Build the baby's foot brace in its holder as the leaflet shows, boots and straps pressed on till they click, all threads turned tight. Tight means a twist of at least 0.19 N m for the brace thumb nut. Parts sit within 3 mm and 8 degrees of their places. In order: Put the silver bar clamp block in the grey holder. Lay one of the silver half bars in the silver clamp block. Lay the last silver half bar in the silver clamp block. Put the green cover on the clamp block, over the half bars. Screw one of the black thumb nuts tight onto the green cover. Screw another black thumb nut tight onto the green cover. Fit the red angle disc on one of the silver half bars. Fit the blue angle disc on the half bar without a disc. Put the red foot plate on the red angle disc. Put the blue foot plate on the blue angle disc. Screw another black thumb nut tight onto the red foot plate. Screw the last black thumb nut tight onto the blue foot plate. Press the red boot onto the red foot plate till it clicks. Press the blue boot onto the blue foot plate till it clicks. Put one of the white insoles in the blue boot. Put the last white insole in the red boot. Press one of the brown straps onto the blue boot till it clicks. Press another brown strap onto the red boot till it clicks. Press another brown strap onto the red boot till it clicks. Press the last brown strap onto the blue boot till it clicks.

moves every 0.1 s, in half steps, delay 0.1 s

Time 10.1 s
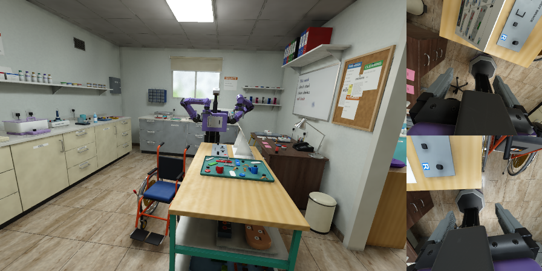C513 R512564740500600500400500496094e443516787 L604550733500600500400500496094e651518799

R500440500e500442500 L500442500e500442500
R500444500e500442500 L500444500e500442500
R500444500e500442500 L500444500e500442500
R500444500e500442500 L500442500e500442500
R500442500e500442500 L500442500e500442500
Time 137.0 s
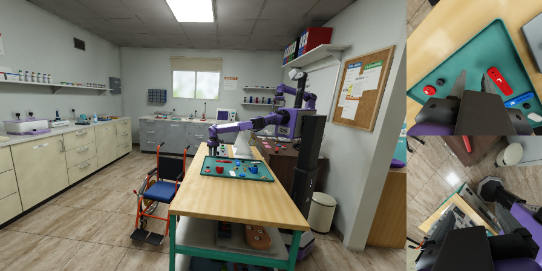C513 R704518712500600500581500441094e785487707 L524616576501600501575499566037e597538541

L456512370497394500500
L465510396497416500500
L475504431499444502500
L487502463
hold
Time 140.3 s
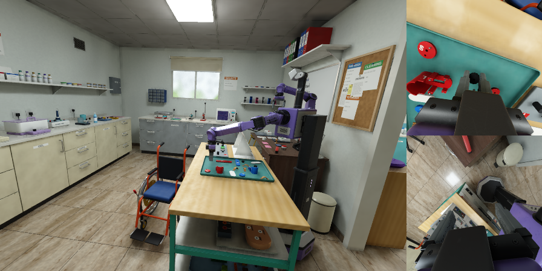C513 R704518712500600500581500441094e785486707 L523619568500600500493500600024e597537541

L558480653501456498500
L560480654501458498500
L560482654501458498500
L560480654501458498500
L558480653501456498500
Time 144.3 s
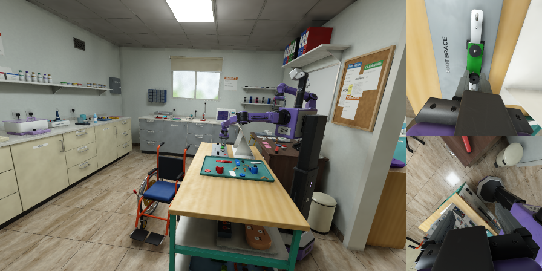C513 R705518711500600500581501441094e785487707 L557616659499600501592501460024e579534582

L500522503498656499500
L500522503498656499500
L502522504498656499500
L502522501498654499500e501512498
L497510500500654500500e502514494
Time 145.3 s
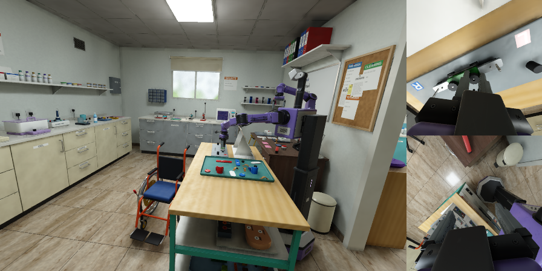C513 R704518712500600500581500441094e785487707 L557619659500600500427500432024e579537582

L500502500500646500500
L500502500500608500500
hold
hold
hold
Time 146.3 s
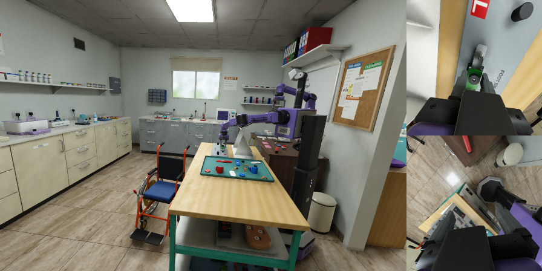C513 R704518712500600500581500441094e785487707 L557619659500600500400500496034e579538582

L500498500498366499500e500496500
L500498500498352499500
L500500500500346500500
L500498500500344500500e500496500
L502500501500342500500
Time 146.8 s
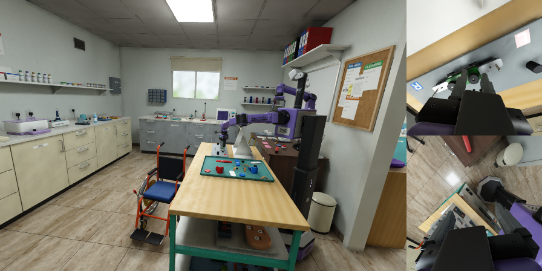C513 R704518712500600500581500441094e785487707 L557619659500600500442500418034e579537583

L500500500501342498500
L500500500501342498500
L500498500500342500500e500496500
L501498498498342499500
L500498500498342499500
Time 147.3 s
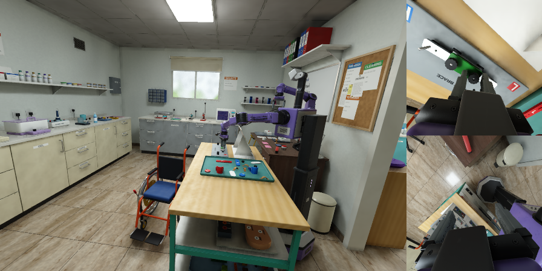C513 R704518712500600500581500441094e785487707 L557619659500600501545501411034e579536583

L500500500500342500500
L500500500500342500500e500496500
L500500500500342500500
L500500500501342498500
L500500500501342498500
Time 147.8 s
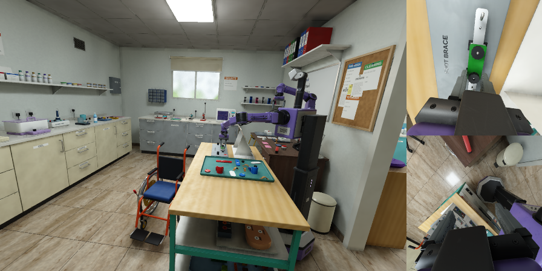C513 R704518712500600500581500441094e785487707 L557619659500600500600500497034e579535583

L500500500501342498500
L502498501498342499500e500492503
R500500500 L502498501498342499500
L501500498498342499500
L500500500501342498500e501496498
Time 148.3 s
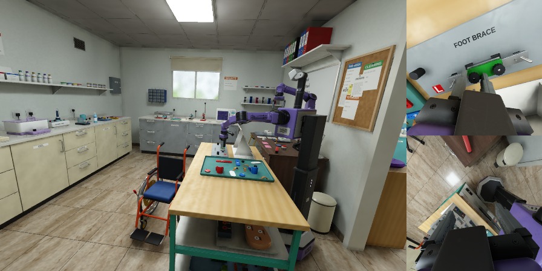C513 R704518712500600500581500441094e785487707 L557619659500600500550500586034e579533584

L500500500501342498500
L500498500500344500500
L500498500500344500500
L500498500500342500500e499490504
L500500500500350500500
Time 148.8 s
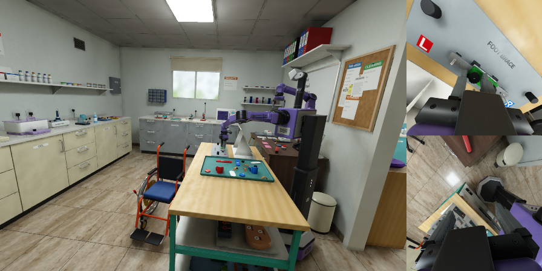C513 R704518712500600500581500441094e785487707 L557618659500600500439500580034e579531585

L500500500500390500500
L501500498500436500500
hold
hold
L500500500
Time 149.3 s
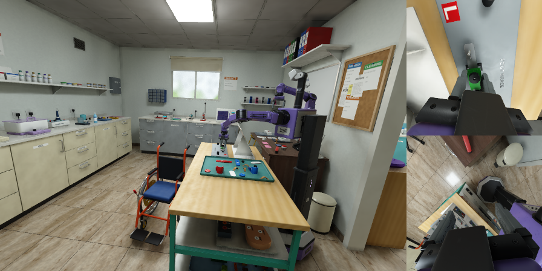C513 R704518712500600500581500441094e785487707 L557618659500600500409500542034e579530585

hold
L500500500500518500467
L500500500500550500500e498508496
L501500498500588500500
L500500500500620500500
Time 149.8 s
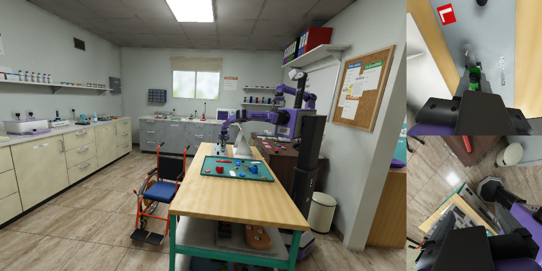C513 R704518712500600500581500441094e785487707 L557618659500600500419500559024e579530585

L500500500500642500500
Re502500501 L500500500500652500500e500512494
L500500500500656500500
L500500500500656500500
L500500500500656500500
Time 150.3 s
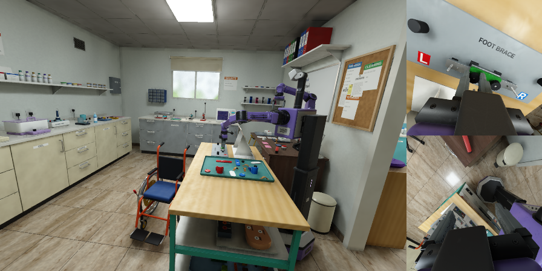C513 R704518712500600500581500441094e785487707 L557618659500600500506500600024e579532584

L500500500503656500500e502514491
L500500500503656500500
L501500498503658500500
L501500498500658500500
L501500498500658500500
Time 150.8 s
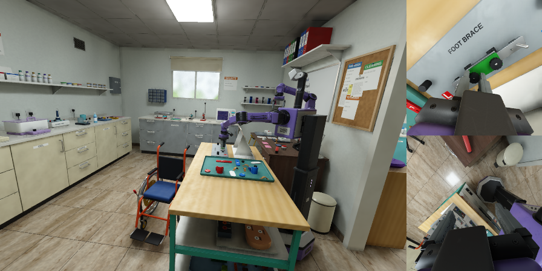C513 R704518712500600500581500441094e785487707 L556618659500600500590500543024e579534583

L503500500500656500500e501508496
L503500500500656500500
L503500500500656500500
L500500500500658500500e502512494
L500500500500658500500
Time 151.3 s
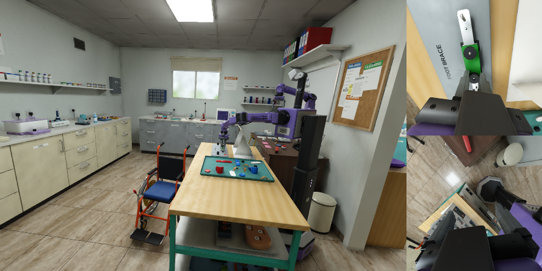C513 R704518712500600500581500441094e784487707 L557618659500600500587500451024e579535583

L500500500500658500500
L500500500500656500500
L500500500500656500500
L500500500502656501500e501510496
L500500500502656501500
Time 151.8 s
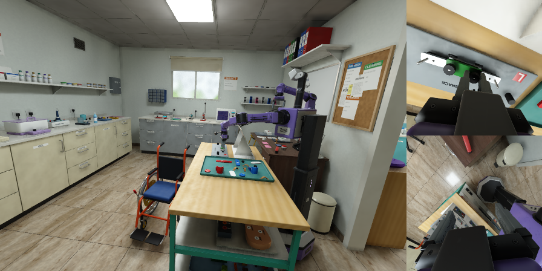C513 R704518712500600500581500441094e785487707 L557618659500600500499500400024e579536583

L500500500502658501500
L500500500500658500500
L500500500500658500500e501510498
L500500500502656501500
L502500501502630501500
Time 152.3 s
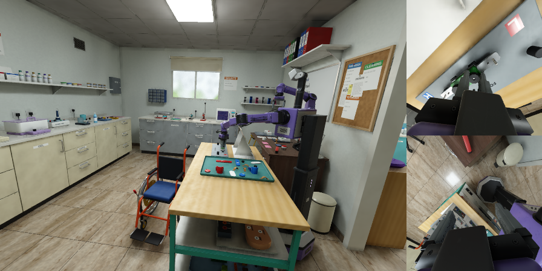C513 R704518712500600500581500441094e785487707 L557618659500600500412500453024e579538582

L500500500502586501500
hold
hold
hold
hold
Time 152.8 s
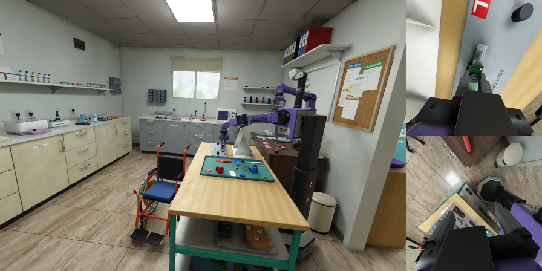C513 R704518712500600500581500441094e785487707 L557618659500600500400500500024e579538582

L500500500500466500510
L500500500500432500500
L502500501500392500500
L502500501500368500500e500498500
L500498500500352500500
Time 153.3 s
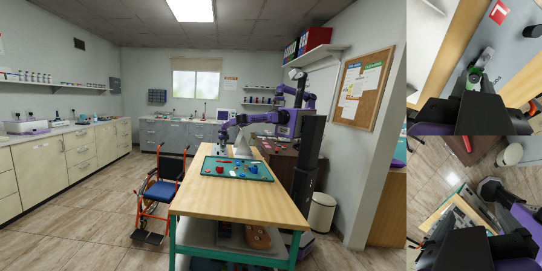C513 R704518712500600500581500441094e785487707 L557619659500600500411500455034e579537582

L501500498501346498500
L498500499501344498500
L500500500501344498500e499494502
L500498500500344500500
L500498500498344499500
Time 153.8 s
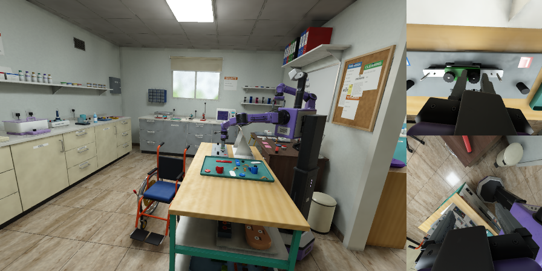C513 R704518712500600500581500441094e785487707 L557619659500600501485501401034e579537582

L500498500498344499500e500498503
L500500500498342499500
L501502498500342500500
L500500500500342500500
L500500500500344500500
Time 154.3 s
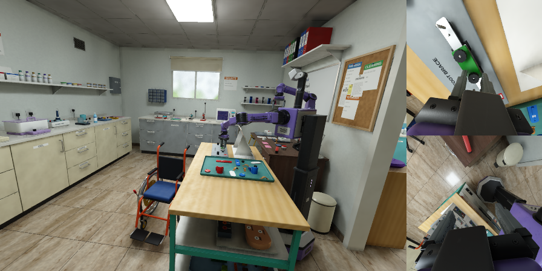C513 R704518712500600500581500441094e785487707 L557618659500600500585500448034e579535583

L500500500501344498500e500498500
L500500500501344498500
L500500500501344498500
L500500500500344500500
L500498500498344499500
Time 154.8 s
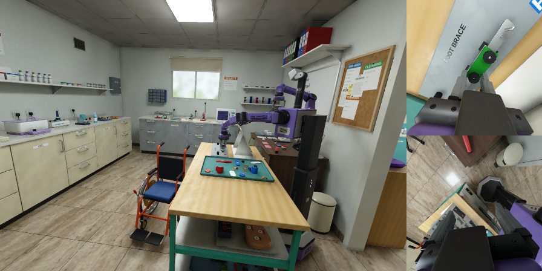C513 R704518712500600500581500441094e785487707 L557619659500600501592500540034e579534583

L502498501498342499500e500492503
L502498501501342498500
L500500500501342498500
L500500500501344498500e500492500
L500500500500344500500
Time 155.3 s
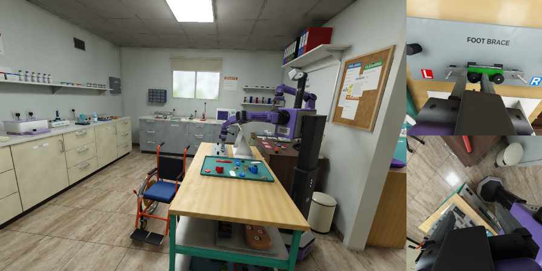C513 R704518712500600500581500441094e784487707 L557618659500600501498499600034e579532584

L500500500500344500500
L500500500500344500500e499492502
L500500500500350500500
L501500498500390500500
L500500500500436500500
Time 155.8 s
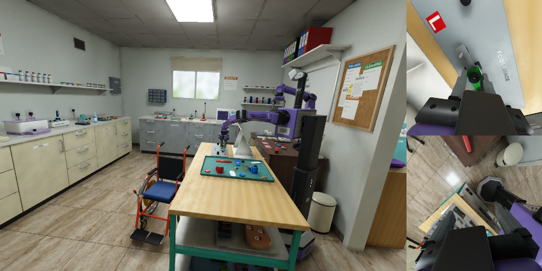C513 R704518712500600500581500441094e784487707 L557619659500600500418500558034e579531585

hold
L500500500
hold
hold
L500500500500534500467
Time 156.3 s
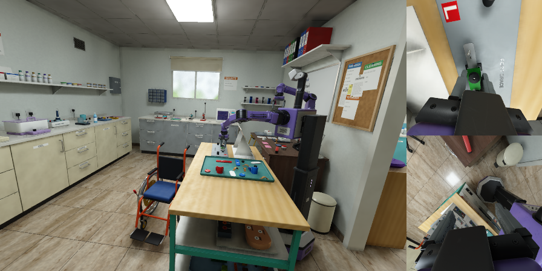C513 R704518712500600500581500441094e784487707 L557618659500600500409500541034e579530585

L500500500500570500500e498508496
L500500500500608500500
L500500500500632500500
Re502500501 L500500500500648500500e500512494
L500500500500654500500
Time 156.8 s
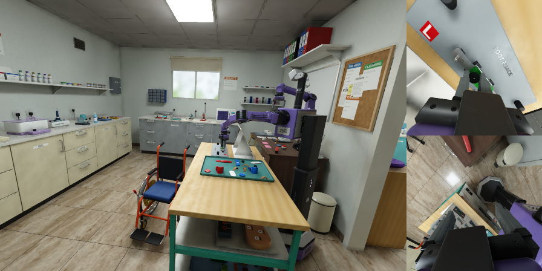C513 R704518712500600500581500441094e784487707 L557619659500600500455500589024e579531584

L500500500500656500500
L500500500500656500500
L500500500500658500500e501510496
Re501496496 L500500500500658500500
L500500500502658501500
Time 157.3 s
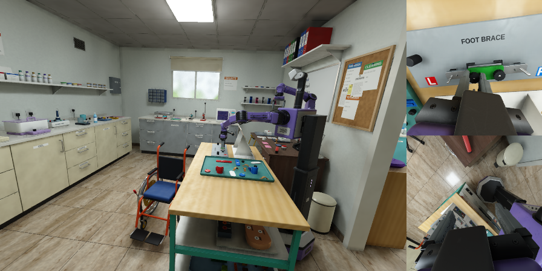C513 R704518712500600500581500441094e784487707 L557619659501600500547500588024e579532584

L500500500502656501500e501508496
L500500500502656501500
L500500500502656501500
L500500500502656501500e501510496
L500500500502658501500
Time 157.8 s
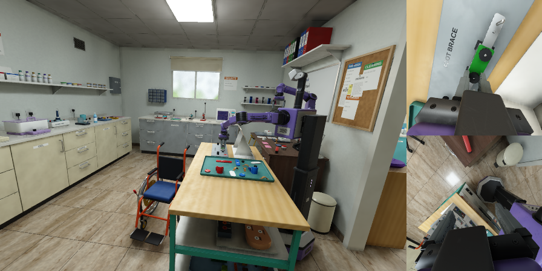C513 R704518712500600500581500441094e785487707 L556619659501600500600499502024e579534583

L500500500500658503500
L500500500500658503500e501508496
L500500500500656503500
L500500500500656500500
L500500500500656500500e502512494
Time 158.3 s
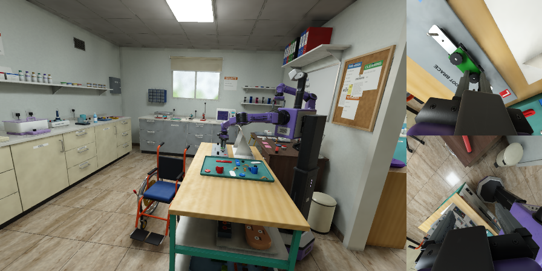C513 R704518712500600500581500441094e785487707 L556619659500600500549500413024e579536583

L501500498500656500500
L501500498502658501500
L501500498502658501500
L500500500500658500500
L500500500501656498500e501508496
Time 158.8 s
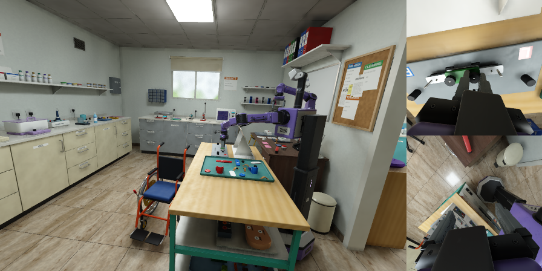C513 R704518712500600500581500441094e785486707 L556619659500600500448500415024e579537583

L500500500501656498500
L500500500501648498500
L500500500502610501500
hold
hold
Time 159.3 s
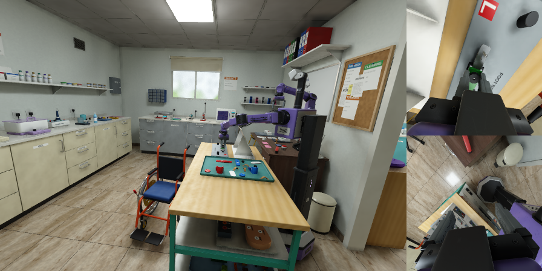C513 R704518712500600500581500441094e785487707 L556619659500600500400500493024e579538582

L500500500500508500500
hold
hold
hold
L500500500500468500510
L500500500501432498500e500500500
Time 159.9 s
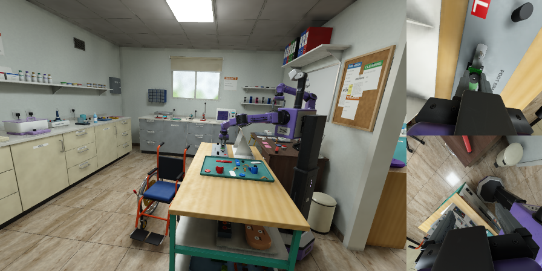C513 R704518712500600500581500441094e785487707 L556619659500600500400500499024e579538582

L500500500501392498500
L501500498500366500500
L501500498500352500500e500500500
L502498501500346500500
L500498500500344500500
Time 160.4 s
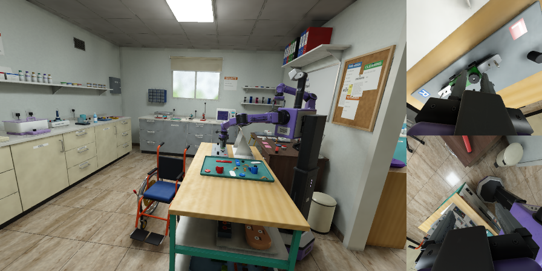C513 R704518712500600500581500441094e785486707 L557619659500600500429500430034e579537582

L500500500500344500500
L500500500500344497500
L500500500501344498500e500498500
L500498500501342498500
L501500498498342499500
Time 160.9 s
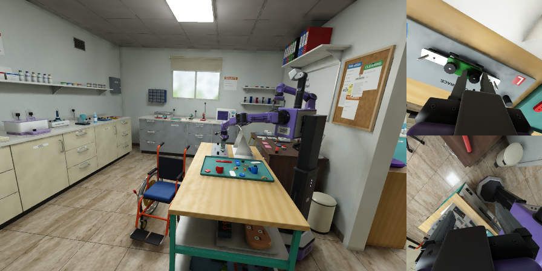C513 R704518712500600500581500441094e785486707 L556619659500600501537501407034e579536582

L500500500498342499500
L500500500498344499500
L500500500500344500500e500498500
L500500500500344500500
L500500500500344500500
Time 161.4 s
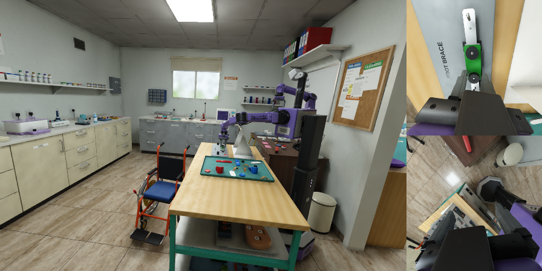C513 R704518712500600500581500441094e785486707 L557619659500600500597500477034e579535583

L500498500500344500500
L500498500501344498500
L500500500501344498500e500494500
L500500500501342498500
L500500500500342497500
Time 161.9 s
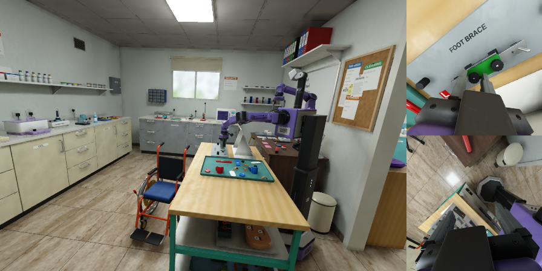C513 R704518712500600500581500441094e785486707 L556619659500600501567500574034e579533583

L500500500498342499500e500492503
L501500498498344499500
L503500500500344500500
L502500501500344500500e500490503
L500498500500344500500
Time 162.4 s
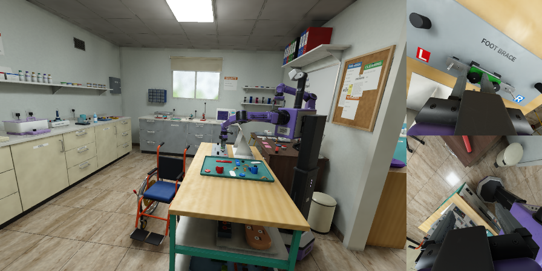C513 R704518712500600500581500441094e785486707 L557619659500600500457500590034e579531584

L500500500500350500500e499494502
L500498500500390500500
hold
L500500500500474500500
hold
